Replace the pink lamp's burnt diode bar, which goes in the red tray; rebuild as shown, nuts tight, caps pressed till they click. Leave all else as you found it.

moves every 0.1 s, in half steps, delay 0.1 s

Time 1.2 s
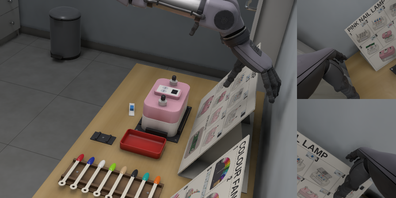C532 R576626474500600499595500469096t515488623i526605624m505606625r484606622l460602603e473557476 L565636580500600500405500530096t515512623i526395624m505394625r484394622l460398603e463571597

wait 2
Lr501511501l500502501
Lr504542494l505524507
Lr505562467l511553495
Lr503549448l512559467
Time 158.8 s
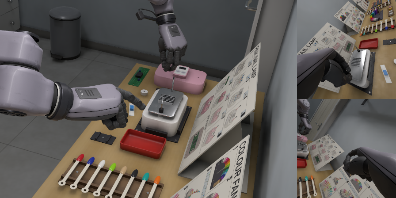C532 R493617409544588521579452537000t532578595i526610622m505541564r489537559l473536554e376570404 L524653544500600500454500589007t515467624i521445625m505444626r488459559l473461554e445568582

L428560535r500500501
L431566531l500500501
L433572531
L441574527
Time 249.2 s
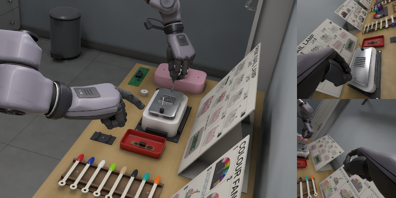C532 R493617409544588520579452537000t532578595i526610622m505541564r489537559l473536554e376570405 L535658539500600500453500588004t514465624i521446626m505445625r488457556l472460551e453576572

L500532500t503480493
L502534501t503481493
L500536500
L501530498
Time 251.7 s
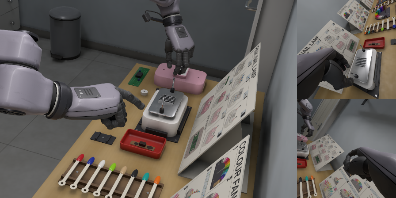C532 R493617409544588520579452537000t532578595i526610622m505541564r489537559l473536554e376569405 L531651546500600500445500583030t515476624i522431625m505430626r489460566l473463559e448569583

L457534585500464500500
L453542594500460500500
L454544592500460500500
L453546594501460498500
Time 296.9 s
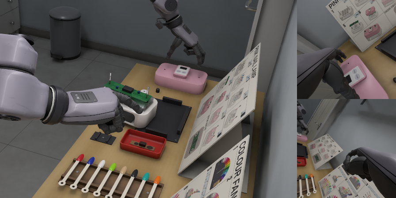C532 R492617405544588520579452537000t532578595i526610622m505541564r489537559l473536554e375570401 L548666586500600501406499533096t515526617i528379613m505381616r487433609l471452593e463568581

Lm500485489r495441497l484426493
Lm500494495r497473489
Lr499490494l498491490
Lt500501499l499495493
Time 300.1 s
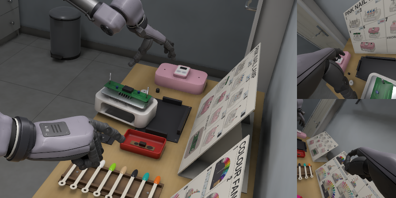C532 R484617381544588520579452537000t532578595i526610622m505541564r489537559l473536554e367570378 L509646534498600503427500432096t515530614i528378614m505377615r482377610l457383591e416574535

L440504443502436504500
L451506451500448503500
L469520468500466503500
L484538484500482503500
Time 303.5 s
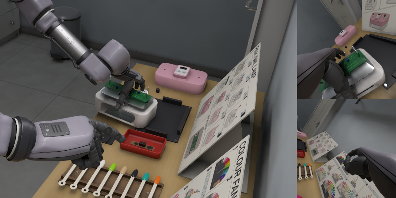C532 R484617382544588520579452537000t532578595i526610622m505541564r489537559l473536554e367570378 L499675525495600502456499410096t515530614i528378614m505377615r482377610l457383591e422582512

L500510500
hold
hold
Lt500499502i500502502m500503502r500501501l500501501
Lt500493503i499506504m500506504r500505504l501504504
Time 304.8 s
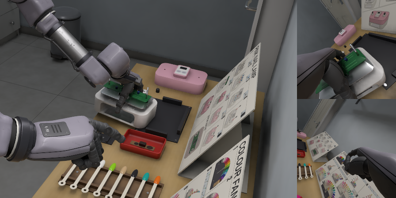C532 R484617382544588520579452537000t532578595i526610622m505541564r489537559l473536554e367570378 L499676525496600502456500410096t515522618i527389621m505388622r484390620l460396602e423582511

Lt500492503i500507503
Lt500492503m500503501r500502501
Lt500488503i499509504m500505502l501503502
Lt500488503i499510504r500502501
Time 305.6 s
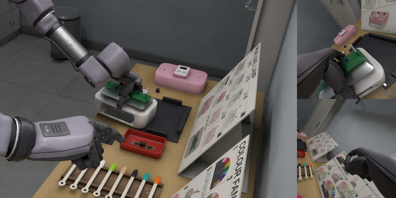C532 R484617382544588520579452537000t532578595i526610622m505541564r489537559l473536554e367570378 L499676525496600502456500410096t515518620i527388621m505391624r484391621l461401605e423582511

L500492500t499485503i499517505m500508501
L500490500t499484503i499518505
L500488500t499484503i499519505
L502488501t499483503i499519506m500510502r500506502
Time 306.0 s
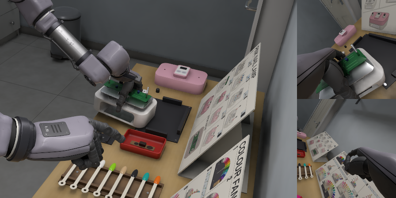C532 R484617381544588520579452537000t532578595i526610622m505541564r489537559l473536554e367570378 L498674525496600502456499410096t515517621i527388621m505390624r484390620l461401605e422582512

Lt499482503i499519506
L502494501t498481503i499520506
Lt498480503i498521506m500511501r501507502
Lt498479503i498522506r501508502
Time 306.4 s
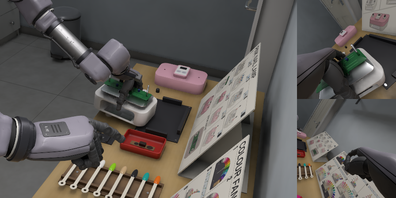C532 R484617381544588520579452537000t532578595i526610622m505541564r489537559l473536554e367570378 L498673525495600502456499410096t515516621i527388621m505390624r484390620l461401605e421581512

hold
Lt498477504i498523507m500512502l500501500
hold
Lt498475504i498525507m500513502
L501496498
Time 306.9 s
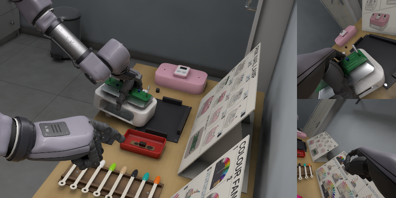C532 R484617381544588520579452537000t532578595i526610622m505541564r489537559l473536554e367570378 L498673525495600502456499410096t515517620i527388622m505391625r484391620l461401605e421581512

L501492498500500497500t499472504i498526506r501508502l500499500
L500488500t500471504i498526506m500513501r501509502
L500482500499502494500t500470504i498526506l500501501
L503476500497504493500i498525506l500501500
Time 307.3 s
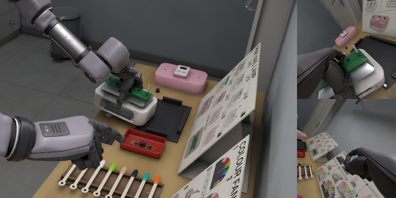C532 R484617381544588520579452537000t532578595i526610622m505541564r489537559l473536554e367570378 L499671524499600501455500411096t515517621i527389622m505391625r484391620l461401605e419581512

L507480500497510493500i498525506l500502501
L516488502498520496500i498526506l499498499
L524494500500532497500i498526506l499497498
L531496498501540498500i498526506l500501500
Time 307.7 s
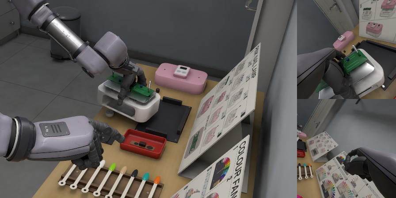C532 R484617381544588520579452537000t532578595i526610622m505541564r489537559l473536554e367570378 L502669524502600499443500418096t515516621i527388622m505390624r484390620l461399604e417580515

L532498496500544500500
L534498497500544500500
L534496497500546500500t498472503l499498499
L534496497500546500500t498473503
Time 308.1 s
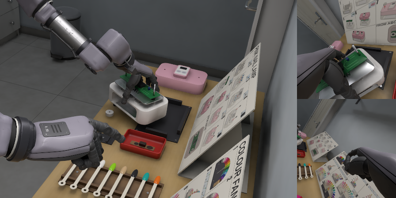C532 R484617381544588520579452537000t532578595i526610622m505541564r489537559l473536554e367570378 L510669523501600499416500446096t516516621i527388621m505390624r484390620l461401605e419579521

L534496497498544499500t497474503i498526506
L536498498498544499500t497475503i498525507
L536498498500544500500t497476503i498524507l500501500
L534496497500544500500t497477503i498525507m500513502
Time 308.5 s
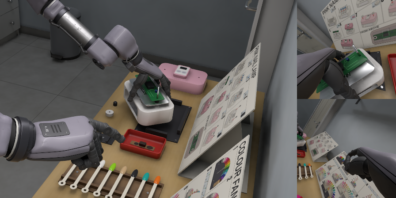C532 R484617382544588520579452537000t532578595i526610622m505541564r489537559l473536554e367570378 L517669523501600498404500473096t515516621i527387621m505390624r484390620l461401605e424580526

L534496497500546500500t497478503i498526507l500499500
L536496498500546500500t497480503i499523507l499498499
L534496500500546500500t497481502i499522506m500512501
L531496498500544500500t497482502i498523506l499500500
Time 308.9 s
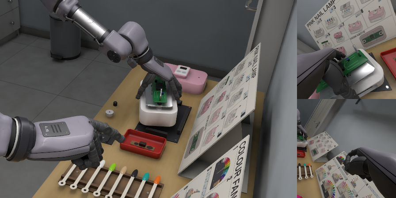C532 R484617382544588520579452537000t532578595i526610622m505541564r489537559l473536554e367570378 L525669522500600498401500512096t515516621i527387621m505389624r484390620l461400604e430580531

L527498497500536500500t497483502i499522506l499500500
L524498497500528500500t497481503i498525507l500501500
L514504500502518501500t498476503i498527507m500514502r501511503l500501501
L507506500500510500500t498474503i498528507l499498499
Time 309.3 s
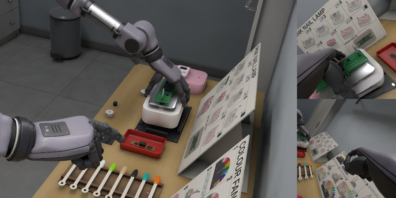C532 R484617382544588520579452537000t532578595i526610622m505541564r489537559l473536554e367570378 L529669522500600498404500529096t514516621i527388622m505390624r484390620l461401605e437580535

L501508498500504500500i498528507
L500506500t498475503i498527506
Li498527506r501511503l500501500
L502500501t499476503i498526506
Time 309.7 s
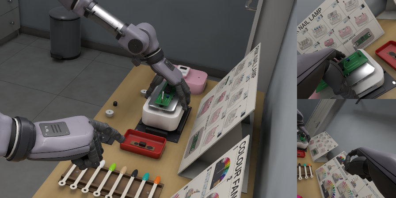C532 R484617381544588520579452537000t532578595i526610622m505541564r489537559l473536554e367570378 L529671521499600498405500531096t514517621i527389622m505390624r484390620l461399604e438580534

hold
Lt499476503i498526506l499497498
hold
hold
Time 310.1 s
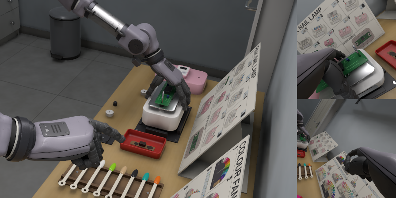C532 R484617381544588520579452537000t532578595i526610622m505541564r489537559l473536554e367570378 L529671522499600498405500531096t514517621i527389622m505390624r484390620l460397602e438580534

hold
L500498500498500503500
L501500498495500507500t499477503i498526506r501512503
L503500500
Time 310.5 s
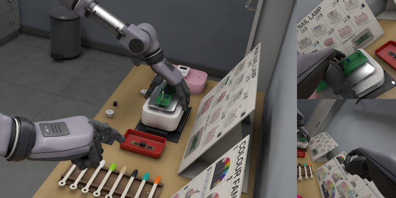C532 R484617382544588520579452537000t532578595i526610622m505541564r489537559l473536554e367570378 L529671521497600497405498531096t514517621i527389622m505390624r484390620l460397602e439580534

L502502501
L499504502
L500504503
L502506501
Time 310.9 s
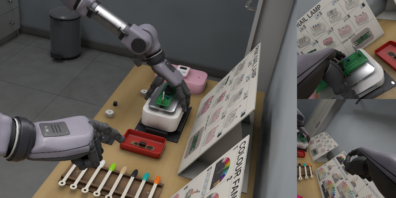C532 R484617381544588520579452537000t532578595i526610622m505541564r489537559l473536554e367570378 L529673521497600496405498531096t515517621i527389622m505390624r484390620l460397602e440580534

L500506500
L500506500
L500506500
L502506501
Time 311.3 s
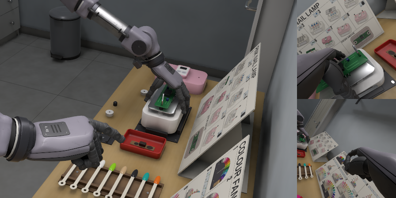C532 R484617382544588520579452537000t532578595i526610622m505541564r489537559l473536554e367570378 L529675521496600496405498531096t515517621i527389622m505390624r484390620l460397602e441581533

L503506500
L502506501
L500504500r501513504
L500502500
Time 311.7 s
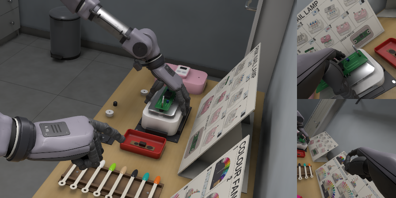C532 R484617382544588520579452537000t532578595i526610622m505541564r489537559l473536554e367570378 L529676521497600496405498531096t515517621i527389622m505390624r484391621l460397602e442581533

L500502500
L500502500i498527506r501515504
hold
hold
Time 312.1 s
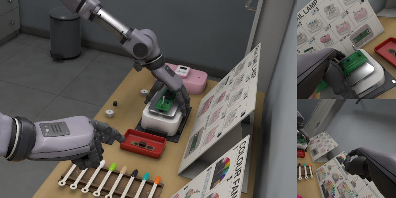C532 R484617382544588520579452537000t532578595i526610622m505541564r489537559l473536554e367570378 L529676521496600496405497531096t515517621i527389622m505390624r484391621l460397602e442581532

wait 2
L500500500
L500498500
L503496500
L506498499
hold
L503500500
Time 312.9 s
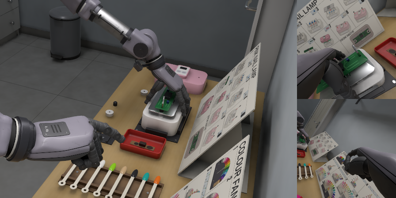C532 R484617382544588520579452537000t532578595i526610622m505541564r489537559l473536554e367570378 L530677521496600496405497531096t515517621i527389622m505391624r484391621l460397602e443581532

L503500500498498499500
L503500500
L502500501
hold
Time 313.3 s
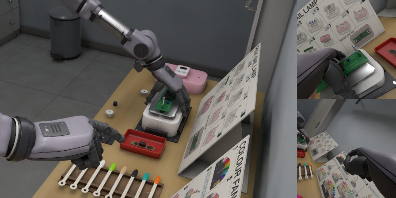C532 R484617382544588520579452537000t532578595i526610622m505541564r489537559l473536554e367570378 L530677521497600496405498531096t515517621i526389622m505391624r484391621l460397602e443581532

Lt499478503i498526506m500512501r501515503
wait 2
L503502500t499489503i499513504m500506501r500508502
Lt499500500i500500501m500499500r500500501
L500500500t500499500i500499500r500499500l500499500
L500500500t500499500i500500499m500499499r500499499l500499499
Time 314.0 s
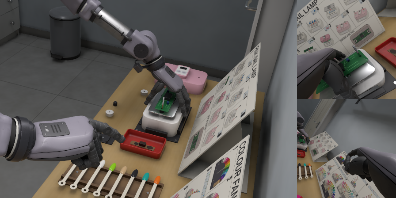C532 R484617382544588520579452537000t532578595i526610622m505541564r489537559l473536554e367570378 L530677521497600495405499530096t515520620i527387621m505390624r484390621l460396602e443581532

Lt500499500m500499499r500499499l500499499
Lt500500499i500500499m500498499r500499499l500498499
Lt500503497i501493495m500495497r499495497l499495497
Lt500506496i501489491m500492494r499491494l498492494
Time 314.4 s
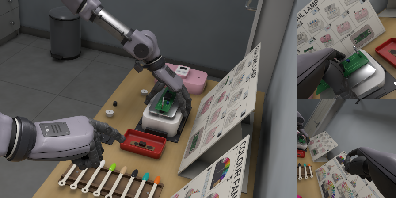C532 R484617382544588520579452537000t532578595i526610622m505541564r489537559l473536554e367570378 L530677521497600495405499530096t515521618i527387621m505387623r483388619l459393600e443581532

Lt500510495i501490489m500491493r499492494l498491492
Lt500507497i501495493r499494495l499494495
Lt500504498i500500499m500497498
Li500502503
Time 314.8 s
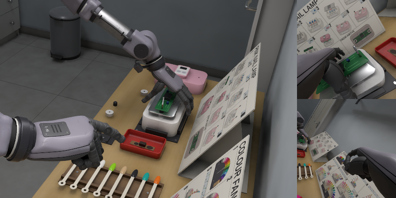C532 R484617382544588520579452537000t532578595i526610622m505541564r489537559l473536554e367570378 L530677521497600495405498530096t515528616i528378613m505378616r482379613l457385593e443581532

hold
hold
Lt500502499
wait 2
L500490500
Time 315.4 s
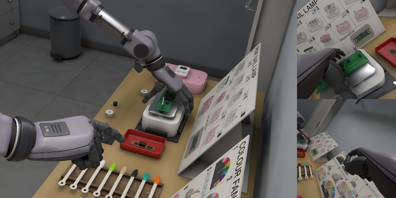C532 R484617382544588520579452537000t532578595i526610622m505541564r489537559l473536554e367570378 L530677521497600496405498530096t515528616i528380615m505378616r482379612l457385593e443581532

L500476500
L499462502
L499450502
L498436503501500498500
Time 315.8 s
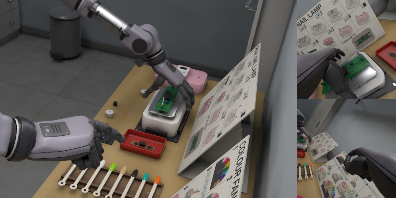C532 R484617381544588520579452537000t532578595i526610622m505541564r489537559l473536554e367570378 L530668521497600496405498530096t515528616i528380615m505378616r482379612l457385593e439580535

L495424504504500498500
L491422506505500496500
L491428506505500496500
L493448507
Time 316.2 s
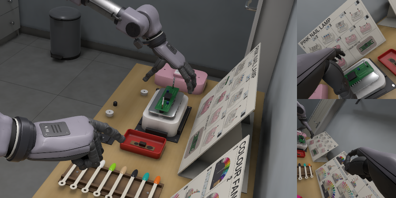C532 R484617382544588520579452537000t532578595i526610622m505541564r489537559l473536554e367570378 L528652523500600500405500530096t515528616i528380615m505378616r482379612l457385593e432575543

L495468504501502498500
L499486502
L500496500500500500500
hold
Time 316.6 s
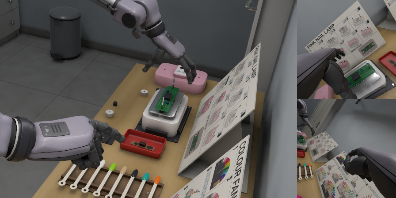C532 R484617382544588520579452537000t532578595i526610622m505541564r489537559l473536554e367570378 L528649523500600500405500530096t515528616i528380615m505378616r482379612l457385593e430573546

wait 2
Lt500498501i500502502m500501501r500502501
Lt500494503i499506505m500505503r502519504l502508506
Lt500488506i499511508m500510507r505562494l509540513
Lt500487506i499513507m500512507r506573468l514569494
Lt500490504m500510505r504552452l513563463
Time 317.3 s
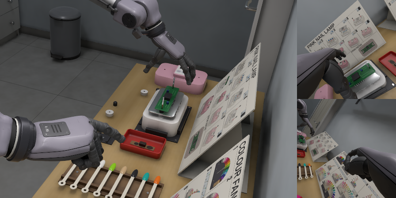C532 R484617382544588520579452537000t532578595i526610622m505541564r489537559l473536554e367570378 L528649523500600500405500530096t515520620i527387621m505386621r487426613l464413606e430573546

Lm500506503r501519466l506533455
Lr500504483
Lr500501494
Lr500500496
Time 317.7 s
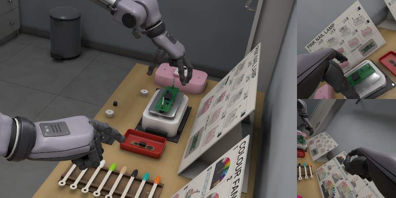C532 R484617382544588520579452537000t532578595i526610622m505541564r489537559l473536554e367570378 L528649523500600500405500530096t515512623i525399626m505394625r489460568l473462560e430573546

hold
hold
B500502500
B500510500
B500524500
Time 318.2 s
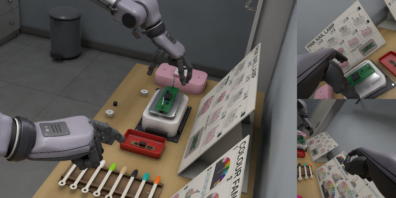C532 R484617382544588520579452537000t532578595i526610622m505541564r489537559l473536554e368570379 L528649523500600500405500530096t515512623i525399626m505394625r489460566l473462560e431573548

B500539500
B499548500
B499548500
B500538500
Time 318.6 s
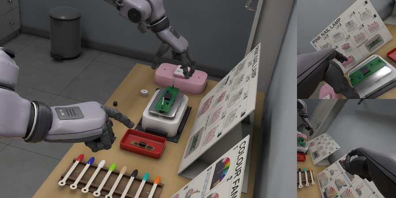C532 R489617398544588520579452537000t532578595i526610622m505541564r489537559l473536554e373570397 L533649540500600500405500530096t515512623i525399626m505394625r489460566l473462560e436573565

B500523500
hold
hold
hold
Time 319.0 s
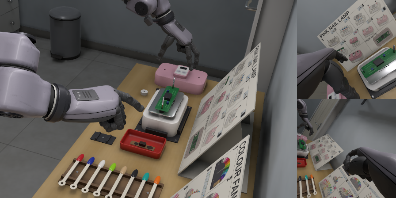C532 R492617407544588520579452537000t532578595i526610622m505541564r489537559l473536554e375570403 L536649548500600500405500530096t515512623i525399626m505394625r489460566l473462560e438573571

hold
hold
hold
hold
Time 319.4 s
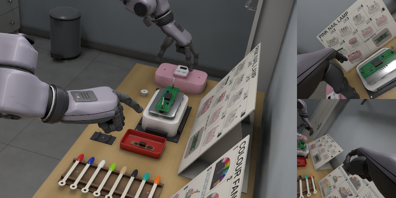C532 R492617406544588520579452537000t532578595i526610622m505541564r489537559l473536554e375570402 L536649548500600500405500530096t515512623i525399626m505394625r489460566l473462560e438573571

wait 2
L500490503t500495501i500498499m500501500
L503482507t500490502i500501500m500504500
L507486522t500488501i500504499m500507500
L512498538t500488501i500506499m500510500
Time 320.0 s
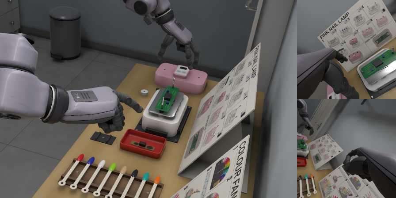C532 R492617406544588520579452537000t532578595i526610622m505541564r489537559l473536554e375570402 L536647549500600500405500530090t515505624i525402627m505396625r489460566l473462560e439571574

L520516561t500489500i499506499m500511500
L524530576t500496500i499506499m500511500
L527540586500502500500t500496500m500506500
L530542590i500504500m500505500
